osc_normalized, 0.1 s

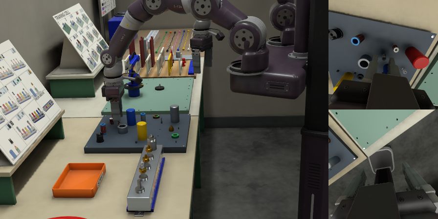R 352 -81 155, 0 0 -100, 0 -100 0, 94. L 534 267 45, 0 0 -100, 41 -91 0, 28. Base. Camera -443 1526 648, 49 -80 -35, -86 -50 -6

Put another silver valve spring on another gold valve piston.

[0.000, 0.000, 0.000, 0.000, 0.000, 0.000, -1.00, 0.001, -0.006, -0.030, 0.000, 0.000, 0.000, 0.41, 0.000, 0.000, 0.000]
